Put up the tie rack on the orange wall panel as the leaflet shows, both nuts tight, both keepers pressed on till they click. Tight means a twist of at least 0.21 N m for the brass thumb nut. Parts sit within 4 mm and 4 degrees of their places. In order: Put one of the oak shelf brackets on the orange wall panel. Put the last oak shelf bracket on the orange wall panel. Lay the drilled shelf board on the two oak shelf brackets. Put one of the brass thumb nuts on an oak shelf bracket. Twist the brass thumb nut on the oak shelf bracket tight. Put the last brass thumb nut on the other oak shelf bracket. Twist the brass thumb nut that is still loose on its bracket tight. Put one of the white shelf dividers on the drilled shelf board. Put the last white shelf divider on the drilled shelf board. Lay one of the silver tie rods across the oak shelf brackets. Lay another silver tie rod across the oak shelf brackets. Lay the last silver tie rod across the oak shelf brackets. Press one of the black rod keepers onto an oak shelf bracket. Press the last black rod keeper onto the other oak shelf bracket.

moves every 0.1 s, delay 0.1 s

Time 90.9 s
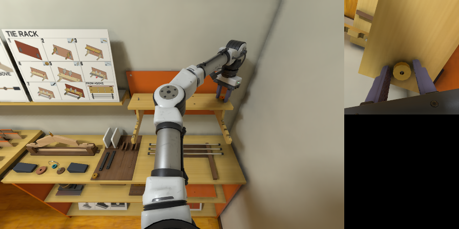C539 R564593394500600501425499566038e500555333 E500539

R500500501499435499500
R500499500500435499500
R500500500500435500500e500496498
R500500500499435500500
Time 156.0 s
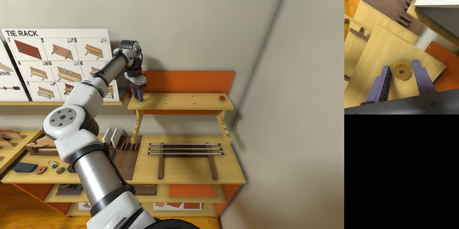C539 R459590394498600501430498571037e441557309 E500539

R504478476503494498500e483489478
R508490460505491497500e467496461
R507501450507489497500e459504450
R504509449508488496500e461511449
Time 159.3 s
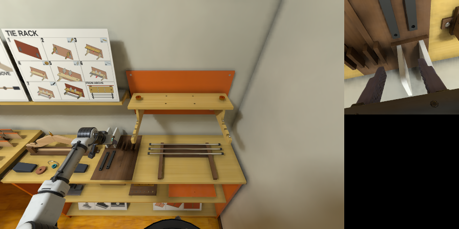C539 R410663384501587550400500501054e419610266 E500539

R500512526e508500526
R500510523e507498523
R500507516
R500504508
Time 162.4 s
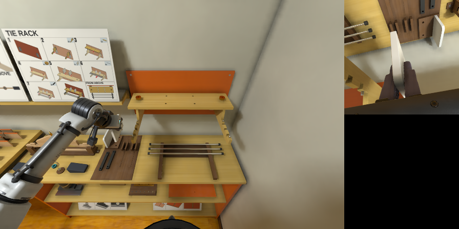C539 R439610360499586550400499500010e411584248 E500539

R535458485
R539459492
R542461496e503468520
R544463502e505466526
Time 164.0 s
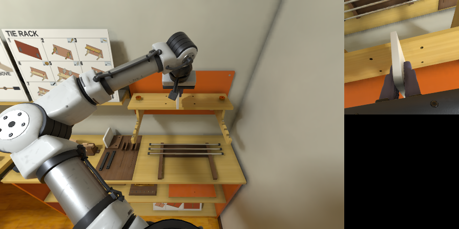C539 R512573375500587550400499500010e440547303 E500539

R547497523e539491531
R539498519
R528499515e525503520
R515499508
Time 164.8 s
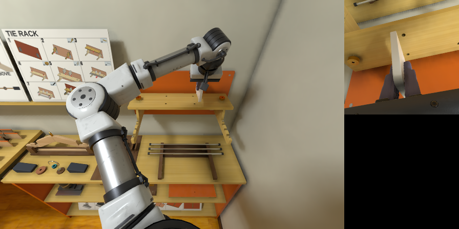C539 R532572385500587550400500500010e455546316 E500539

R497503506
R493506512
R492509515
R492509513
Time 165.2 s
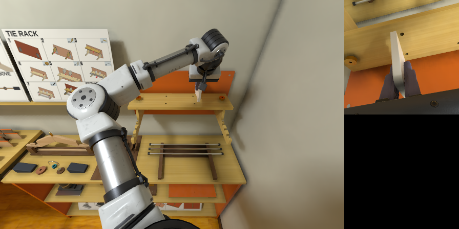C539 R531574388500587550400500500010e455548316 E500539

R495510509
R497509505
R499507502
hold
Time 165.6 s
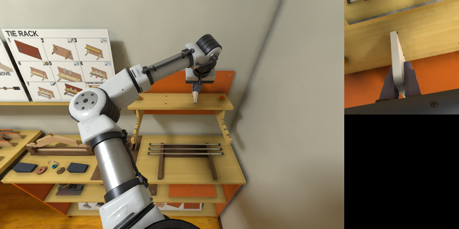C539 R529578391500587550400500500010e454551317 E500539

hold
hold
R500501500
R500503500501500501500
R500505500
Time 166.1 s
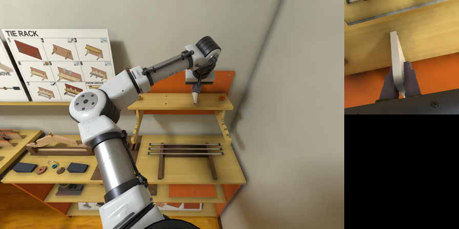C539 R529579391500587550400500500010e454551317 E500539

R500505499
R500506499
R500506500
R500506501
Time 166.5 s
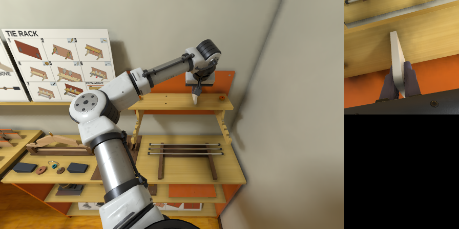C539 R529581391499586551400499500010e453552317 E500539

R500505500e499500499
R500505500e499499499
hold
hold
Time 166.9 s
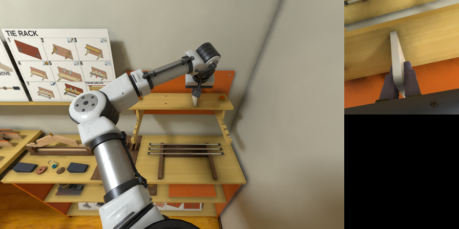C539 R529582391500586551400499500010e453552317 E500539

hold
R500500500
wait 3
R500501500500500500518
R500502500
hold
hold
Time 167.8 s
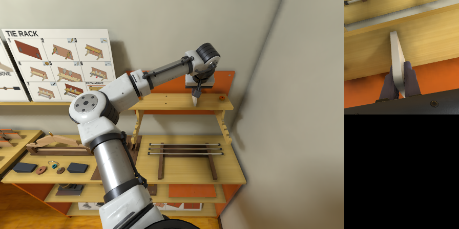C539 R529583391500586551400499500010e453552317 E500539

hold
hold
R500500500
hold
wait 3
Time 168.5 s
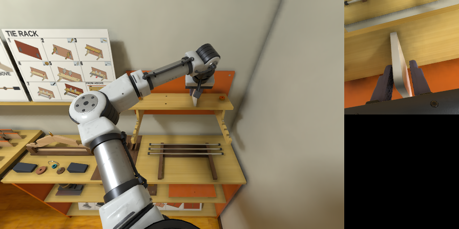C539 R529583391499586551400499500028e453552317 E500539

R500495488
R498491474
R492489461e482492483
R484491456e475493477
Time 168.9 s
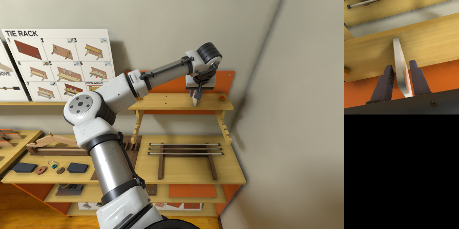C539 R528580382500586551400499500028e449551314 E500539

R470499461e467502472
R458507470e462511468
R451513476e459517463
R450514477e461519460
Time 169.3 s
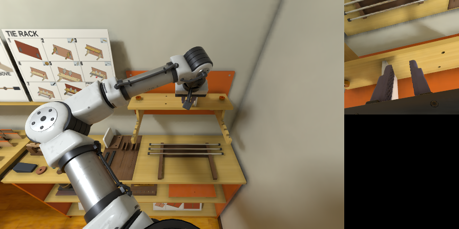C539 R513582369500586551400500500028e435554301 E500539

R450514477e464521458
R450514478499500501500e467521456
R449515479e470524454
R449516481e473526452
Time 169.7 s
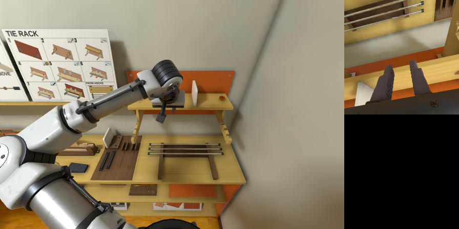C539 R493587360500586551400499501028e421563283 E500539

R449517484e478527453
R449518487e482528454
R449520490e486527455
R449522493e490527458
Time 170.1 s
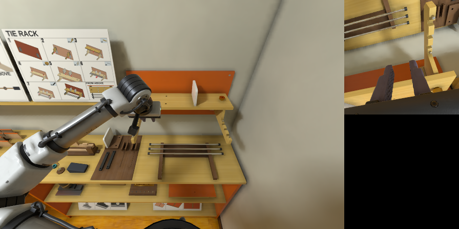C539 R473594355500586551400499501028e413574264 E500539

R448523498500500500500
R449524502e496525467
R450524505
R450525505
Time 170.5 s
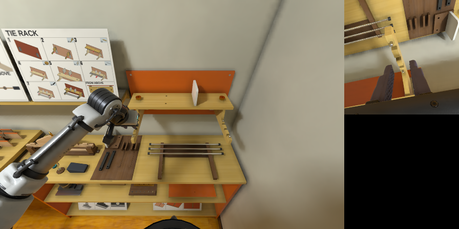C539 R452604355500586551400499501028e411584251 E500539

R451528507
R453529509500500500527e502518488
R456532510e502516490
R457533511
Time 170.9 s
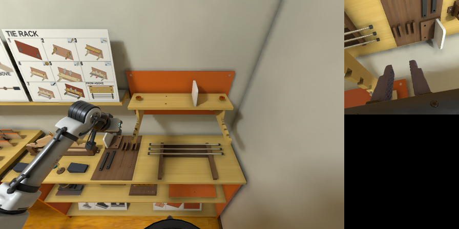C539 R433616358500587550400500501036e412593245 E500539

R459536513
R461538515
R464540516e504517508
R466540517e504515509
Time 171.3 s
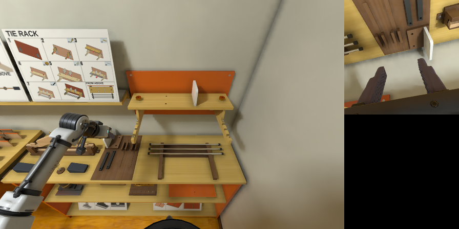C539 R417631364501587550400500502055e414600246 E500539

R467541517500499500500e504514512
R468542517e505516514
R468541518e505514517
R470538517e506514518
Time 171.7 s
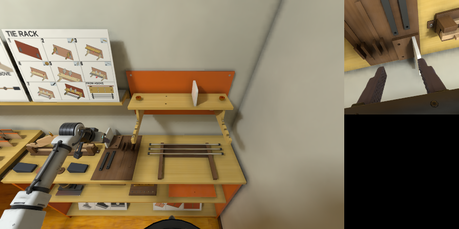C539 R404648370501587549400500501055e415606252 E500539

R475531514e505510516
R482523510e504507512
R490512506
R497504503
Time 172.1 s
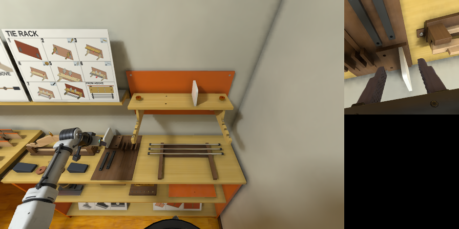C539 R397659375501587549400500501055e417609257 E500539

hold
hold
hold
R502505509
R503511519500500500471
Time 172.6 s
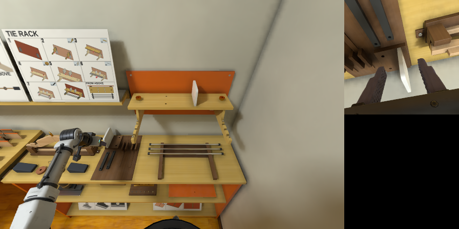C539 R397659376500587550400500501055e417610259 E500539

R504516528
R503516529
R502514528501499500500
R501513526e508500526
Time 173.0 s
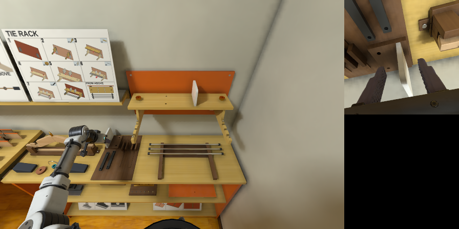C539 R398665387500587550400500501041e420611270 E500539

R500511524e507497527
R500509520
R500505512
hold
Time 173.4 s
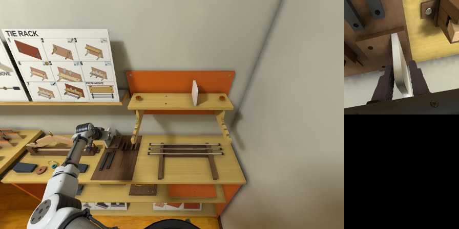C539 R398669394500587550400500501026e423610279 E500539

hold
R500500500500500500474
hold
hold
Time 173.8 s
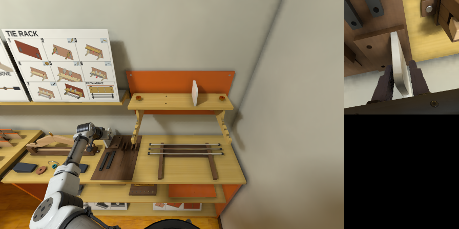C539 R398669395500587550400500501026e423610279 E500539

hold
hold
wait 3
R500489500
R502478498
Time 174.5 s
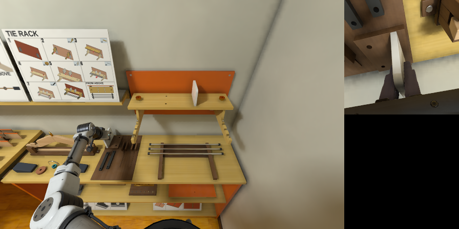C539 R398668395500587550400500500010e423610279 E500539

R508470493
R515468487
R523465481e487488475
R528461477
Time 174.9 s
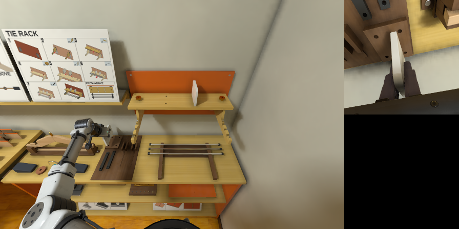C539 R402657391500587550400500500010e419606272 E500539

R531460474
R531460474
R531459474
R531459473e492482479
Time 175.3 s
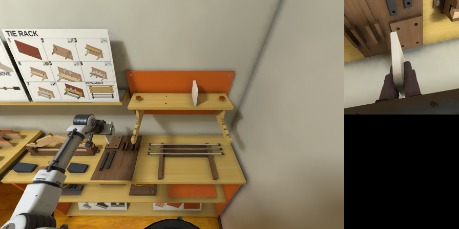C539 R414641381499586550400499500010e415602261 E500539

R530459472
R530460472499501500500
R530460472
R530459472
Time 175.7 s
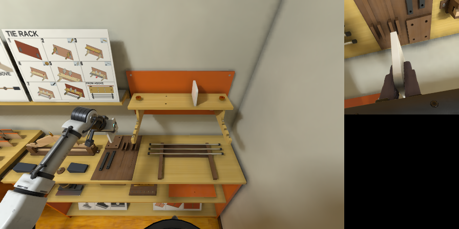C539 R426625370500586550400499500010e413595253 E500539

R530459472e496480486
R530459473e497479490
R532459476e497478493
R535459480e498474499
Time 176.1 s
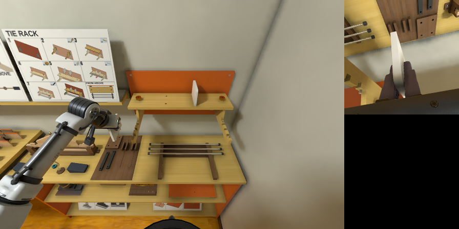C539 R437608359499586550400499500010e411587249 E500539

R538460486
R541460491
R543462497
R545463502e505467529
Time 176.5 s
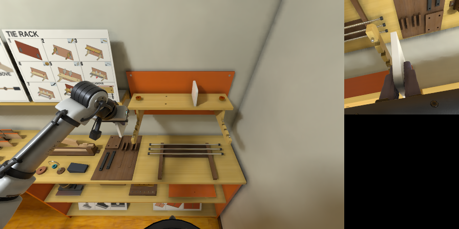C539 R453592354500586550400499500010e411576254 E500539

R546466509e508464534
R546469514
R545473521
R545478527
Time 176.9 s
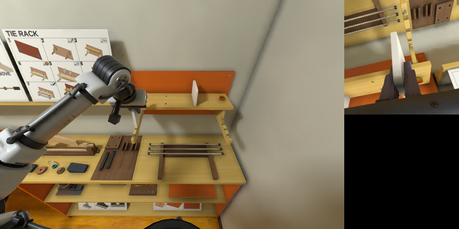C539 R471579358500587550400499500010e416562270 E500539

R543484534e523475547
R540490539e525479545
R536494542e527483543
R533496541e527489540
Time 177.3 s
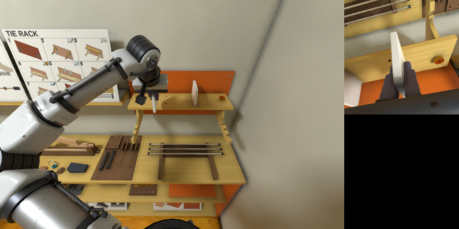C539 R489573374500587550400499500010e426553288 E500539

R527498535e524493533
R520499526e518496523
R510499514
R503499505
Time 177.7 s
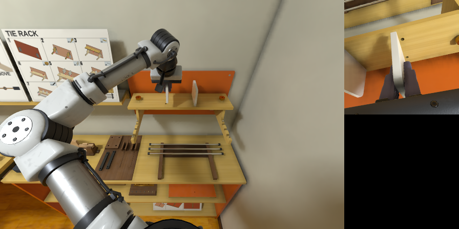C539 R498572384500587550400499500010e434551299 E500539

hold
hold
hold
R496503506
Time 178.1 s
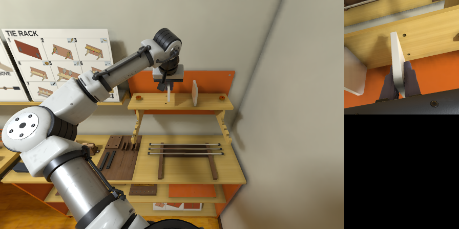C539 R498572385500587550400499500010e434551299 E500539

R492506511501500499500
R490509515
R491510514
R494510510
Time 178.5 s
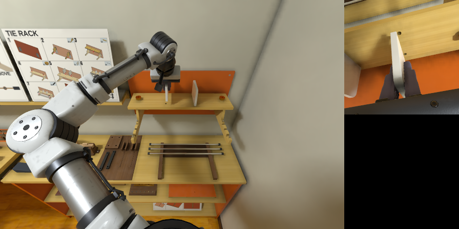C539 R495576390501586550400500500010e434554300 E500539

R497510505
R499507501
R500503500
hold
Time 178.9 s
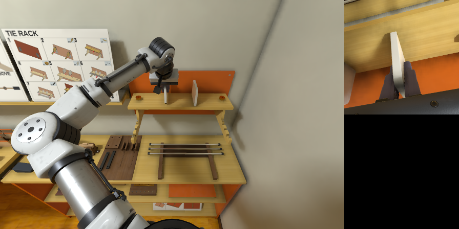C539 R494579391500586551400500500010e433556300 E500539

hold
R500500500
R500501500
R500503500499499501500
R500504500
R500504500500500500500e500497499
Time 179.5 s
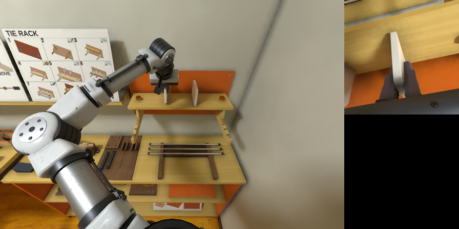C539 R494580391499587550400499500010e434556301 E500539

R500505500e498500498
R500506500
R500506500
R500505500
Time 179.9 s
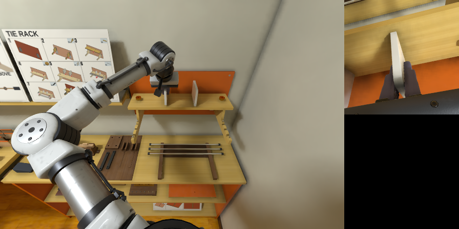C539 R494582391500587550400500500010e433556300 E500539

R499505500
R500504500
hold
hold
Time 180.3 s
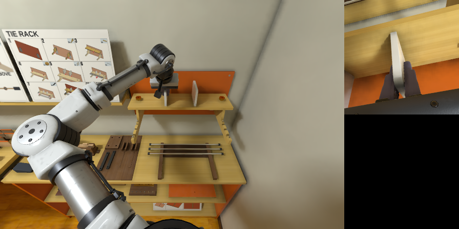C539 R494583391500586551400500500010e433557300 E500539

R500500500500500500500
hold
hold
hold
R500502500500500500518
hold
R500503500
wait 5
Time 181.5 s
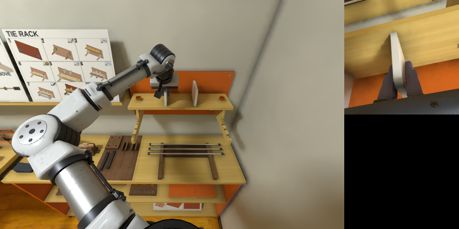C539 R494584391500586550400500500027e433557300 E500539

hold
hold
hold
R500495488
R500491474
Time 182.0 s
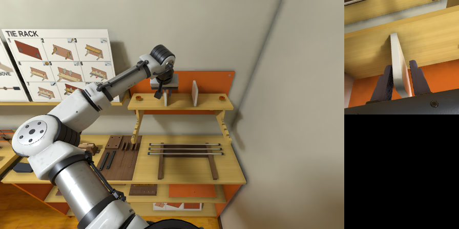C539 R494583390500586550400500500028e432557299 E500539

R500489460499503502500e487493479
R500493454499506504500e485494475
R501504458499510506500e485499476
R501515465499514508500e486506480
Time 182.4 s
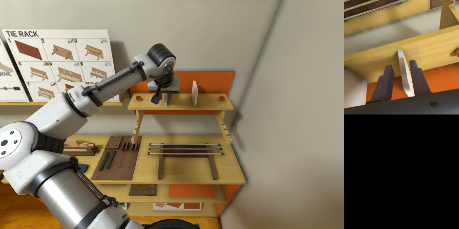C539 R494581372500586550401494510028e426556290 E500539

R501521471499517509500e488509483
R501523472499517509500
R502523473499517509500
R502523474499517509500
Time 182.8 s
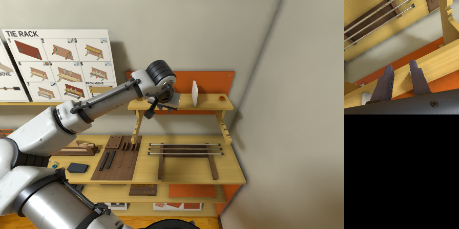C539 R495589362501587550406483530028e422560283 E500539

R503524477499517509500
R505526481499516510492e495508493
R507529488499516510500e498505498
R509531494499517509500e500506502
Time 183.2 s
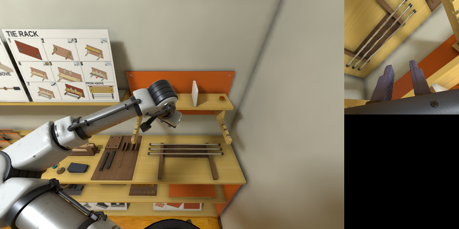C539 R496599354500587549419472551022e420563280 E500539

R511535500499517509500
R513538506499517509500
R516541514500516509500
R517543519500516509500
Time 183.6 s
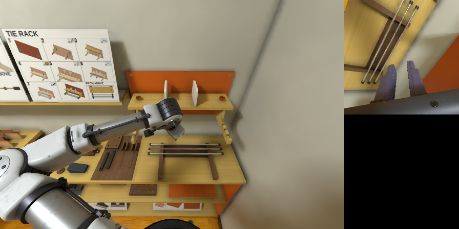C539 R503617357501588548440462570020e421568286 E500539

R519544522500516509500e515509529
R519544523499516509500
R520544525499517509500
R520545525500517509500
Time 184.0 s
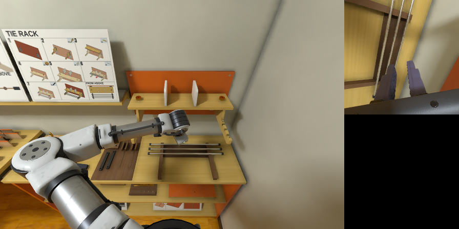C539 R509632365500588547460457581020e428573298 E500539

R519545525500516509500
R519545524500516509500
R519544524500516508500e525512527
R518542523500515508500
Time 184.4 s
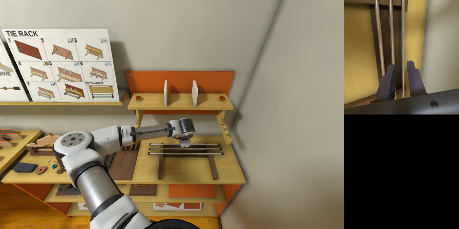C539 R517651375500589546485454588020e437579309 E500539

R515533520500512507500
R511524514500509505500
R506513508500505502500
hold
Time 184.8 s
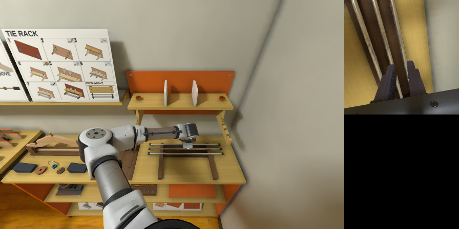C539 R522662380500589546501454589020e444583315 E500539

hold
hold
hold
R500510507501500500500
R501520513
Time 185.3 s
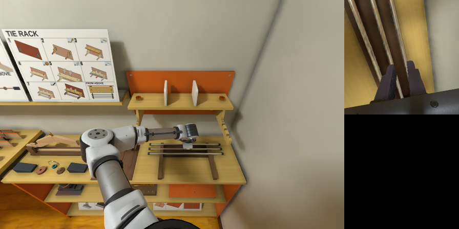C539 R522662381500589546500454589020e445584316 E500539

R501528516
R501527516501501499500
R500524515e508513504
R500521512
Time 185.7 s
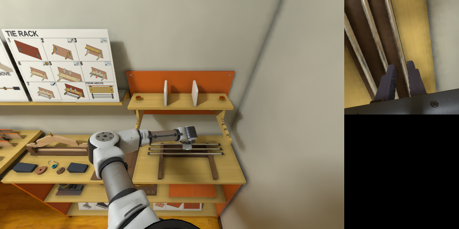C539 R523673387501588547501453588020e448591318 E500539

R501518510
R500516508
R500510506
hold
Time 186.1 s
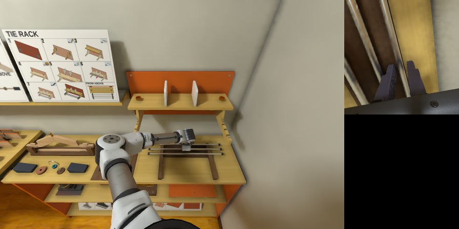C539 R523680391501588547501453588020e451595319 E500539

hold
R500499500500500500480
hold
R500500500
hold
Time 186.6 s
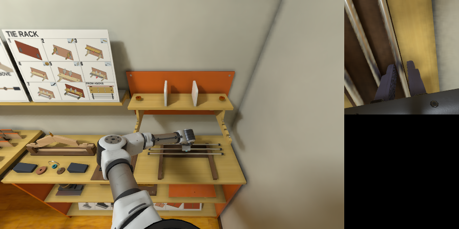C539 R523680391501588547501453588017e451595319 E500539

hold
hold
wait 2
R500489500
R500478497500500500500
